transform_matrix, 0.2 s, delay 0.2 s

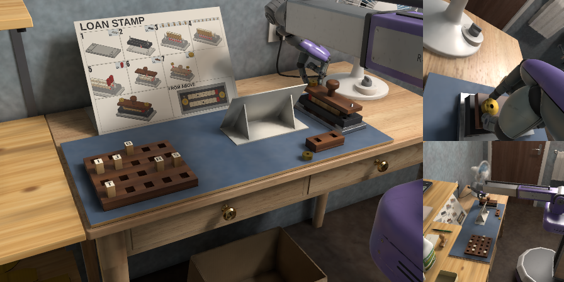R 786 -158 93, 0 0 -100, -39 -92 0, 4, tips 13 31 121, 16 68 123, 7 33 70, -8 29 64, -17 31 57. Base. Camera -188 558 566, 80 -33 -50, -38 -93 1
matrix: 0.919 -0.395 -0.001 0.786 -0.395 -0.919 0.002 -0.158 -0.001 -0.001 -1.000 0.093; gripper: 0.004; thumb: 0.013 0.031 0.121; index: 0.016 0.068 0.123; middle: 0.007 0.033 0.070; ring: -0.008 0.029 0.064; little: -0.017 0.031 0.057
base: 0.000 0.000 0.000

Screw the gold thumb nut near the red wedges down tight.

matrix: 0.917 -0.400 -0.001 0.786 -0.400 -0.916 0.003 -0.158 -0.002 -0.002 -1.000 0.093; gripper: 0.016; thumb: 0.014 0.022 0.121; index: 0.015 0.076 0.123; middle: 0.007 0.035 0.075; ring: -0.008 0.030 0.070; little: -0.017 0.030 0.060
